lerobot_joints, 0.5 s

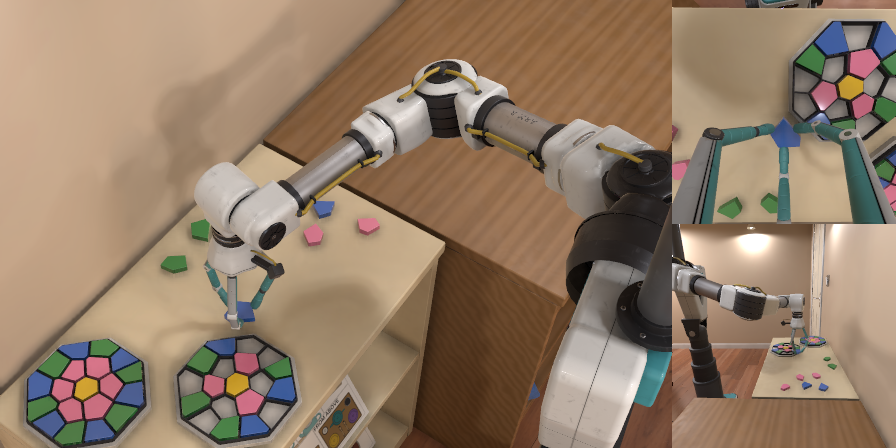R joints 73 31 -87 100 73 -86 17, 582 -83 45, 0 1 -100, 63 78 0, 33, tips 0 -23 198, 20 11 199, -19 11 199. Torso joints 353. Base. Camera 54 676 1418, 26 -57 -78, -90 -43 1
{"j1.pos": 73.2, "j2.pos": 31.4, "j3.pos": -86.6, "j4.pos": 99.8, "j5.pos": 73.0, "j6.pos": -86.1, "j7.pos": 17.3, "grip.pos": 19, "thumb_x.pos": 0.0, "thumb_y.pos": -22.8, "thumb_z.pos": 198.5, "index_x.pos": 19.7, "index_y.pos": 11.3, "index_z.pos": 198.9, "middle_x.pos": -19.5, "middle_y.pos": 11.2, "middle_z.pos": 199.1, "t1.pos": 352.9, "forward.pos": 0.0, "left.pos": 0.0, "turn_left.pos": 0.0}

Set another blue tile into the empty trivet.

{"j1.pos": 70.0, "j2.pos": 19.8, "j3.pos": -82.2, "j4.pos": 91.9, "j5.pos": 69.6, "j6.pos": -89.9, "j7.pos": 70.8, "grip.pos": 10, "thumb_x.pos": 0.0, "thumb_y.pos": -13.5, "thumb_z.pos": 195.9, "index_x.pos": 6.8, "index_y.pos": 4.3, "index_z.pos": 194.9, "middle_x.pos": -5.8, "middle_y.pos": 3.0, "middle_z.pos": 194.3, "t1.pos": 353.8, "forward.pos": 0.0, "left.pos": -0.1, "turn_left.pos": 0.0}
